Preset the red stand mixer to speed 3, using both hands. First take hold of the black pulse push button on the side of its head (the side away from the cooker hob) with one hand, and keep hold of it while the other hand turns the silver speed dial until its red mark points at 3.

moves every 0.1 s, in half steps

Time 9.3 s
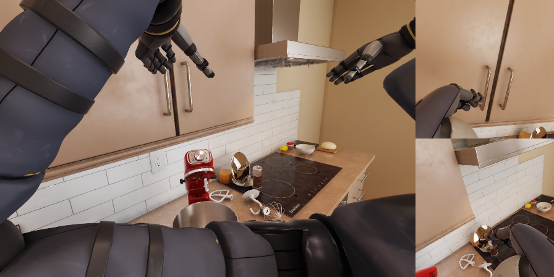C516 R591500388428566520523496597096t515488623i521606624m504606625r487607622l472604602e680525352 L492491354541560569570528434096t515512623i521394624m504394625r487393622l472396602e446534280

hold
Lm500502500
Li498500500m500519499r500511501l500502501
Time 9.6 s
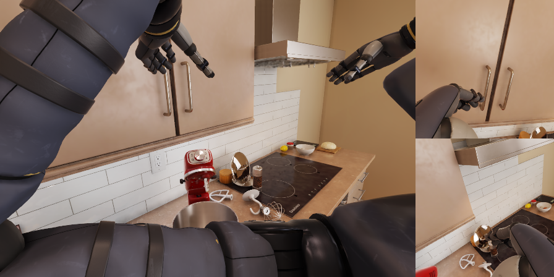C516 R591500388428566520523496597096t515488623i521606624m504606625r487607622l472604602e680525352 L492491354541560569570528434096t515512623i521394624m504396625r487394622l472396602e446534280

Li496500500m500544485r500542494l502524507
Li495500500m502554462r502563467l506554496
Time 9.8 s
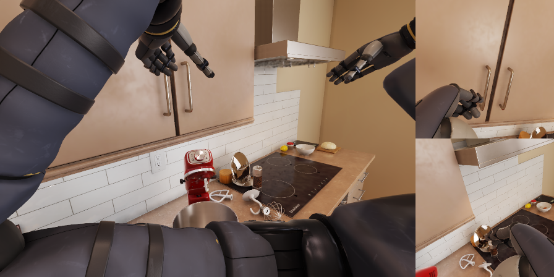C516 R591500388428566520523496597096t515488623i521606624m504606625r487607622l472604602e680525351 L492491354541560569570528434085t515512623i518395624m504429616r487424619l473412608e446534280

Lm502540457r503549448l507560468
Li498500500m502516470r502522458l505537455
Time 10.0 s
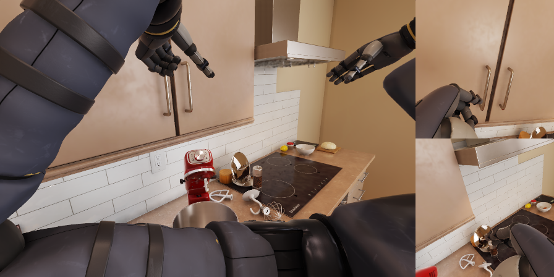C516 R591500388428566520523496597096t515488623i521606624m504606625r487607622l472604602e680525351 L492491354541560569570528434072t515512623i516396624m506455585r490460580l478459585e446534280

Lr501503481l501510466
R500500500 Lm500501494l500500486
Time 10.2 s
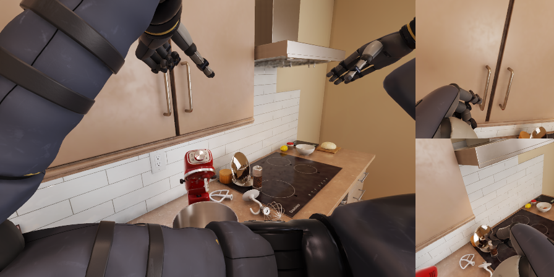C516 R591500388428566520523496597096t515488623i521606624m504606625r487607622l472604602e680525351 L492491354541560569570528434072t515512623i515395624m506456578r490461571l478462564e446534280

Lm500500496r500500498l500498495
Rm500498500 Lm500500497r500499496l501499497
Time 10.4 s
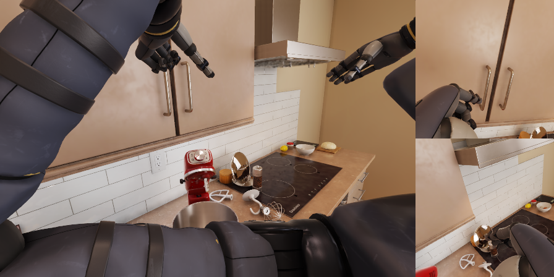C516 R591500388428566520523496597096t515488623i521606624m504606625r487607622l472604602e680525351 L491491354541560569570528434072t515512623i515394624m506456575r490460570l479461561e446534280

Ri498500500m500481499r500489501l500498501
Ri496500500m500456485r500458494l502476507 Lr500500498l500500499
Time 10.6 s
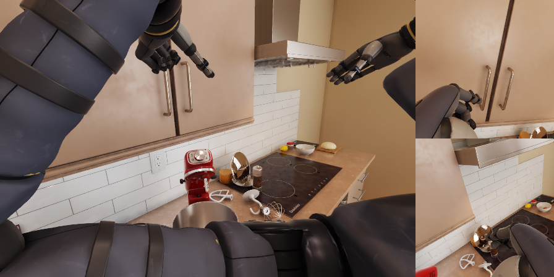C516 R591500388428566520523496597096t515488623i520606624m504593625r487599622l472602604e680525352 L491491354541560569570528434072t515512623i515394624m506456575r490460567l479461560e446534280

Ri495500500m502446462r502437467l506446496 Lr500500499
Rm502460457r503451448l507440468
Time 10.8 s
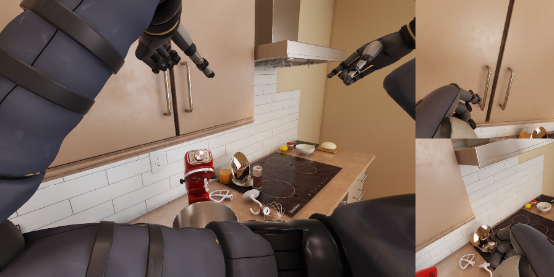C516 R591500388427566520523496597076t515488623i517605624m505552598r489549601l476561605e680525352 L491491354541560569570528434072t515512623i515394624m506456575r490460567l479461560e446534280

Ri498500500m502484470l505463455
Rl501490466
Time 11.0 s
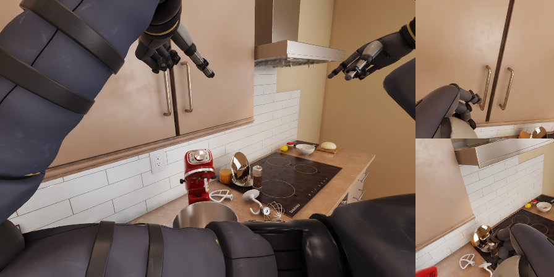C516 R591500388428566520523496597071t515488623i516605624m506544580r490540572l479538570e680525352 L491491354541560569570528434072t515512623i515394624m506456575r490460566l479461560e446534280

Rm500499494l500500486
Rt500501500i500499500m500500496r500500495l500501494 Lt500499500i500501500
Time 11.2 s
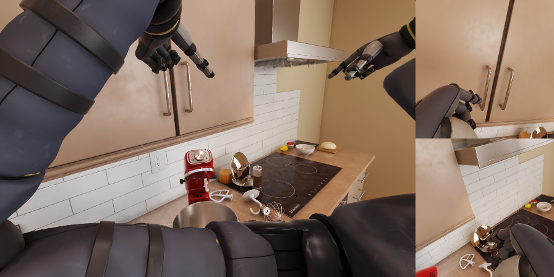C516 R591500388428566520523496597072t515488623i515605624m506544577r490540570l478538562e680525352 L491491354541560569570528434072t515512623i515395624m506456575r490460566l479461560e446534280

R490504499503498500500t500509501i500491501m500500497 L494512508496492502500t500491502i500508502
R473512501510492498500t500514501i500488501 L482534521492482503500t500488501i500512501
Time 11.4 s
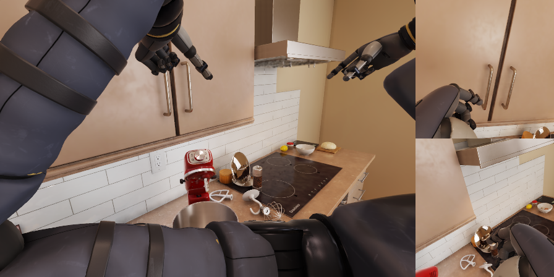C516 R590501387427566520521494598063t515494624i515599625m506544575r490540567l479539560e680525352 L490493356537562569573527437064t515507624i515400625m506456575r490460566l479461560e446534280

R453522502517486496500t500515501i500485501 L471560533488476505500t500485501i500515501
R439528503520484496500t500513500i500486500 L463582540485476503500t500489500i500512500
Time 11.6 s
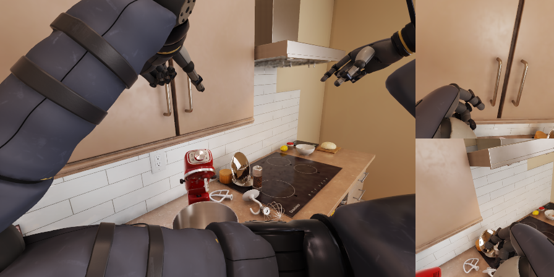C516 R584503388427566520515487598048t515503624i515589625m506544575r490540566l479539560e679526354 L487501359530565569578526442049t515497625i515410625m506456575r490460566l479461560e446535280

R432532505522480495500t500513500i500487500 L462594536485482503500t500489500i500505500
R430532506527478496500t500513500i500488500 L464598527486492501500t500495500i500505500
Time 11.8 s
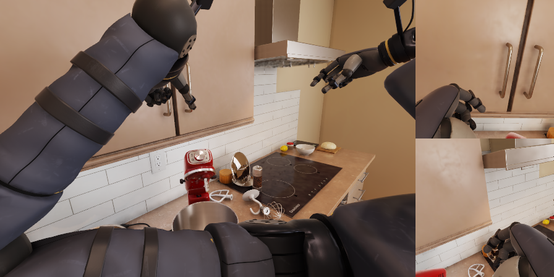C516 R577507388427565520508478597036t515511624i515581625m506544575r490540566l479539560e677528357 L482511363526569567581523445042t515492625i515413625m506456575r490460566l479461560e443539284

R429532503528478495500t500513499i500489499m500500498r500501499l500500499 L470588519489498501500t500496500i500504500e472574539
R432530503528478495500t500501500i500497500m500499500r500501500l501500500 L478572513492502501500t500495500i500507500m500500499r500500499l500500499e486562507
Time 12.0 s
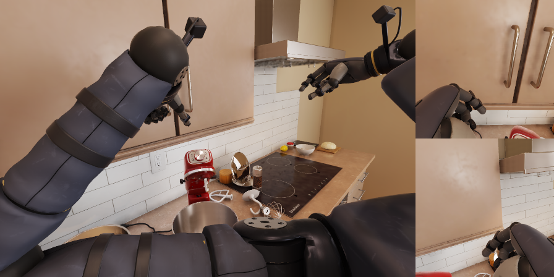C516 R569510389427565521499468595025t515519624i516574625m506544574r490540566l478539559e674530360 L479521365526572565580521444039t515490625i515417625m506456575r490460566l479461560e440548289

R433530501528476495500t500498500i500499500 L485556505494504500500t501481498i501519498m500500497r500500497l500500498e496548486
R436530498531474495500t501513498i501485498m500500499r500500499l500500499 L490546502496506499500t500496500i500506500m500500499r500500499l501500500
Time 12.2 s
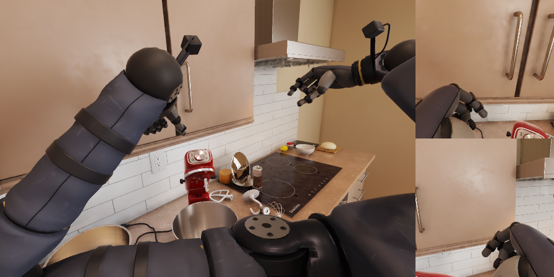C516 R562514389426564521490458590027t515516624i516574625m506543574r490541566l479539560e671533363 L478526365528572563579520442023t516480624i516428625m506456573r490460565l478461559e439554288

R436530501531474495500t500502500i499500500m500501500r500499500l499500500 L490548505496506499500t499505500i499494500m500500501r500500501
R434532504531474492500t500510499i500493499m500500499r500500499l500500499e469522524 L485558508496508499500l500500501
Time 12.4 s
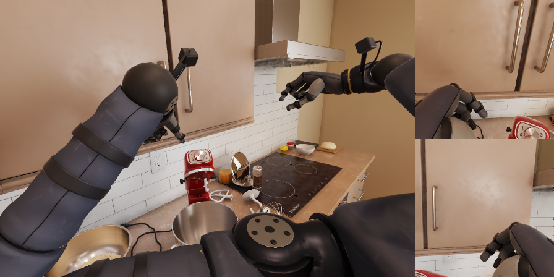C516 R555517389426563521480449583018t516523624i515569625m506544574r490540566l478539559e668536366 L477532366530573561578519440032t515485625i515421625m506456574r490460566l479461559e440558284

R432530505529476488500t499494501i499509501m500500501r500500501l500500501 L480570512496514499500
R431530504529476488500 L478582513498518499500t500502500
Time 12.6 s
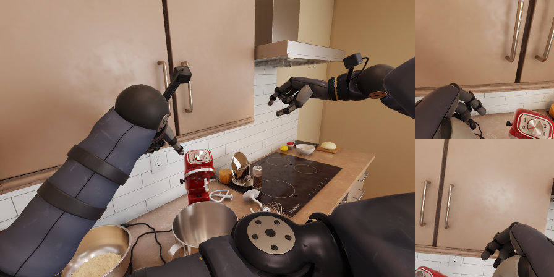C516 R548520390427565522470441575020t515523624i515571625m506543574r490540566l478539559e665537368 L475540368534574558574517435036t515488624i515418625m506456574r490460566l479461560e442563276

R431528501527476486500 L477590515500522497500
R432530503526476482500i500502500 L476594519501526496500
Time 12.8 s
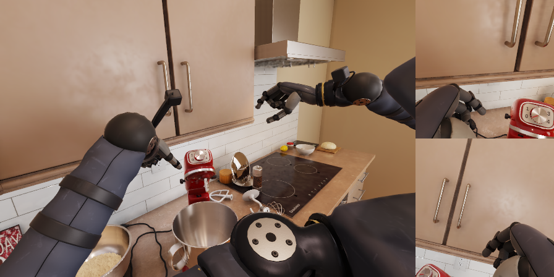C516 R540523390429567522460436566025t515519624i515575625m506543574r490540566l478539560e660539371 L473550369540573555568517429037t515489624i515418625m506456574r490460566l478461560e446569268

R432528503525478480500 L475596526503530497500e531558458
R431528504524480478500 L474596533506534500500e524556475
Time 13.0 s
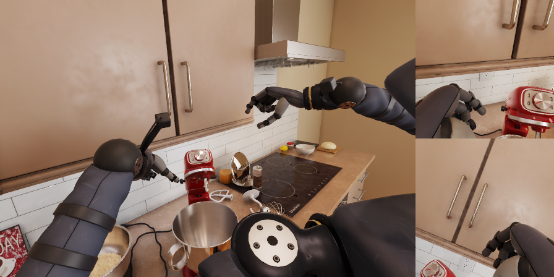C516 R533527390433570523450434556026t515519624i515575625m506543574r490540566l478539560e654539372 L471560372547572551560517422037t515489624i515418625m506456574r490460566l478461560e449575263

R429528503521482478500 L473588540508534499500e513546490
R429530503519484477500 L474580546511532499500e503536508
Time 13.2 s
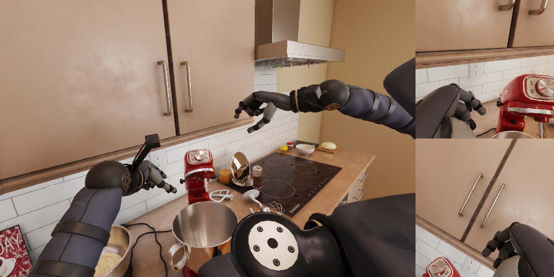C516 R525530390437574524441435547026t515518624i515575625m506543574r490540566l478539560e648537373 L468569376554570547549519415037t515489624i515418625m506456574r490460566l478461560e451580263

R429528503519486474500 L475568555513530500500e491532529
R429528503518488473500 L475556563517530501500
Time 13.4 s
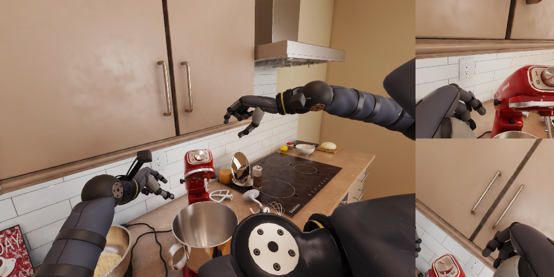C516 R518533391444578526432438539026t515518624i515575625m506543574r490540566l478539560e641534373 L466576382559568544539524411037t515489624i515418625m506456574r490460566l478461560e450584265

R429528503516490472500e425462489 L475544573519528503500
R431528501516490472500e424448478 L474534580521526503500
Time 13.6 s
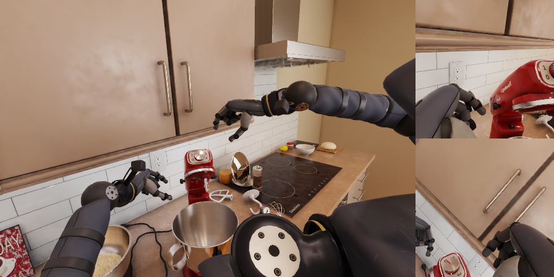C516 R510537391451582529424444533026t515518624i515575625m506543574r490540566l478539560e633530372 L463580390563565543529531409037t515489624i515418625m506456574r490460566l478461560e447586272

R431526501515492470500e424438466 L474522589523522504500
R433526501513492472500e419442460 L475510594526518504500
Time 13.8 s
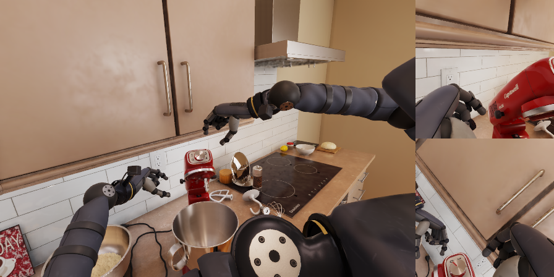C516 R503540391460586532417451528026t515518624i515575625m506543574r490540566l478539560e625523369 L461582400566562543521539411037t515489624i515418625m506456574r490460566l478461560e444588281

R445522500512494476500e427456462 L481500584525512505500
R460516500510496482500e442476472 L487494565520506504500
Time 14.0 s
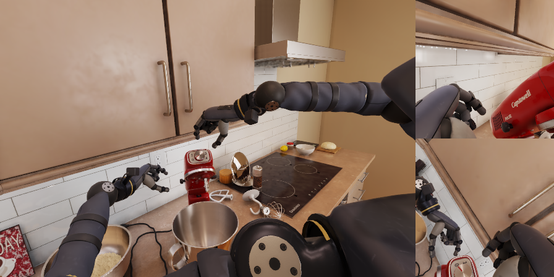C516 R497542392467587535413457524026t515518624i515575625m506543574r490540566l478539560e616518365 L458582409567559545517547413037t515489624i515418625m506456574r490460566l478461560e442588290

R479508500506498490500 L493492539512502502500
R493502499 L498494514504500501500
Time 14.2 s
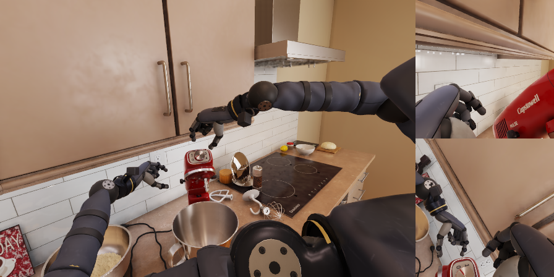C516 R495543392469588536411460522026t515518624i515575625m506543574r490540566l478539560e612517363 L457582412567558546516550415037t515489624i515418625m506456574r490460566l478461560e441587294

hold
hold
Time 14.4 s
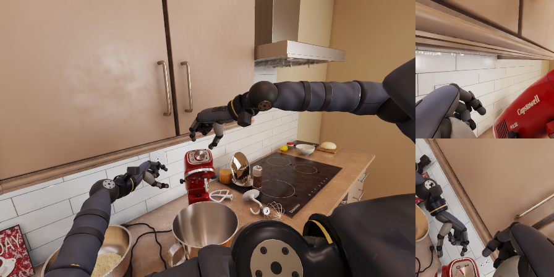C516 R495543392469588536411459523026t515518624i515575625m506543574r490540566l478539560e612518363 L458581412567558547516550415037t515489624i515418625m506456574r490460566l478461560e441587294

hold
hold
